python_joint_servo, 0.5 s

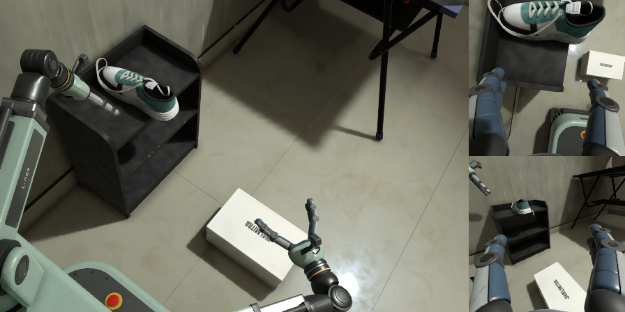R joints 32 72 99 86 -90 -18, 594 -222 539, 51 86 -7, 86 -52 -1, 126, tips 0 -75 146, 12 74 147, -12 74 147. L joints 28 105 3 12 -82 69, 515 364 611, 44 0 -90, 11 -99 5, 126, tips 0 75 145, 12 -74 147, -12 -74 147. Torso joints 211. Camera 49 -318 1571, 49 25 -84, 58 -81 10
right.servo_j([0.558, 1.250, 0.099, 1.499, -1.565, -0.307])
right.gripper.move(0.126)
right.move_thumb(0.000, -0.075, 0.146)
right.move_index(0.012, 0.074, 0.147)
right.move_middle(-0.012, 0.074, 0.147)
left.servo_j([0.496, 1.835, 0.003, 0.211, -1.436, 1.207])
left.gripper.move(0.126)
left.move_thumb(0.000, 0.075, 0.145)
left.move_index(0.012, -0.074, 0.147)
left.move_middle(-0.012, -0.074, 0.147)
torso.move(0.211)

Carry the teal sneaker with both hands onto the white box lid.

right.servo_j([0.558, 1.254, 0.099, 1.499, -1.566, -0.303])
left.servo_j([0.497, 1.841, 0.004, 0.211, -1.442, 1.208])
torso.move(0.176)
